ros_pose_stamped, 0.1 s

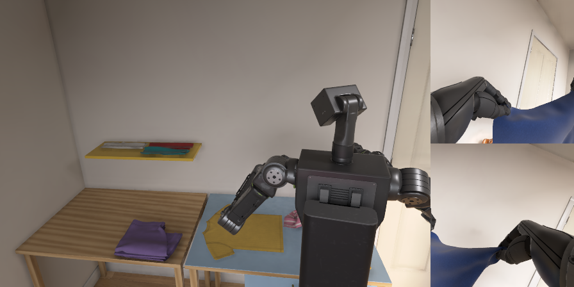R 469 -28 1323, 62 41 -67, 63 24 74, 0, tips 9 35 105, 15 41 105, 3 41 106, -11 38 102, -24 40 92. L 490 183 1242, 30 -91 -30, -86 -11 -51, 0, tips 12 -34 106, 20 -40 105, 6 -40 106, -8 -36 47, -18 -35 43. Base. Camera -947 55 1906, 87 33 -36, 34 -94 -5
right_pose: {position: {x: 0.4691, y: -0.0281, z: 1.3234}, orientation: {x: 0.493, y: 0.769, z: 0.372, w: 0.166}}
right_gripper: {position: 0.0000}
right_thumb: {thumb_x: 0.0093, thumb_y: 0.0348, thumb_z: 0.1046}
right_index: {index_x: 0.0145, index_y: 0.0412, index_z: 0.1049}
right_middle: {middle_x: 0.0029, middle_y: 0.0406, middle_z: 0.1062}
right_ring: {ring_x: -0.0108, ring_y: 0.0380, ring_z: 0.1023}
right_little: {little_x: -0.0237, little_y: 0.0403, little_z: 0.0920}
left_pose: {position: {x: 0.4899, y: 0.1832, z: 1.2423}, orientation: {x: 0.497, y: -0.635, z: 0.556, w: 0.202}}
left_gripper: {position: 0.0000}
left_thumb: {thumb_x: 0.0124, thumb_y: -0.0338, thumb_z: 0.1056}
left_index: {index_x: 0.0197, index_y: -0.0403, index_z: 0.1050}
left_middle: {middle_x: 0.0064, middle_y: -0.0395, middle_z: 0.1056}
left_ring: {ring_x: -0.0083, ring_y: -0.0364, ring_z: 0.0468}
left_little: {little_x: -0.0182, little_y: -0.0348, little_z: 0.0425}
base: {forward: 0.0000, left: 0.0000, turn_left: 0.000}

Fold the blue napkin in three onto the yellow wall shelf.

right_pose: {position: {x: 0.4746, y: -0.0308, z: 1.3149}, orientation: {x: 0.533, y: 0.739, z: 0.376, w: 0.169}}
right_thumb: {thumb_x: 0.0142, thumb_y: 0.0517, thumb_z: 0.0974}
right_index: {index_x: 0.0166, index_y: 0.0305, index_z: 0.1004}
right_middle: {middle_x: 0.0038, middle_y: 0.0347, middle_z: 0.1025}
right_little: {little_x: -0.0236, little_y: 0.0402, little_z: 0.0920}
left_pose: {position: {x: 0.4979, y: 0.1874, z: 1.2536}, orientation: {x: 0.490, y: -0.666, z: 0.541, w: 0.154}}
left_thumb: {thumb_x: 0.0139, thumb_y: -0.0527, thumb_z: 0.0977}
left_index: {index_x: 0.0176, index_y: -0.0340, index_z: 0.1024}
left_middle: {middle_x: 0.0047, middle_y: -0.0316, middle_z: 0.1015}
left_ring: {ring_x: -0.0085, ring_y: -0.0362, ring_z: 0.0465}
left_little: {little_x: -0.0176, little_y: -0.0340, little_z: 0.0432}
base: {forward: 0.0000, left: -0.0001, turn_left: 0.000}
